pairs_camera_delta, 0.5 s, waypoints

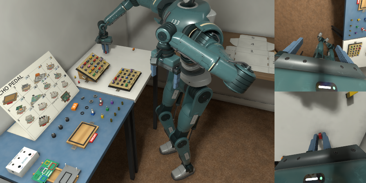R -239 -308 1846, 5 76 65, -97 -12 21, 16. L 112 -51 994, 4 77 64, -69 -44 57, 110. Base. Camera 1817, -4 -76 -65

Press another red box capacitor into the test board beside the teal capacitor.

R: position x=+6 y=+3 z=-12 rotation rx=+0.0 ry=+0.4 rz=+0.3 grip=-16 | L: position x=+0 y=+0 z=+0 | base forward=+0 left=+0 turn_left=+0.0
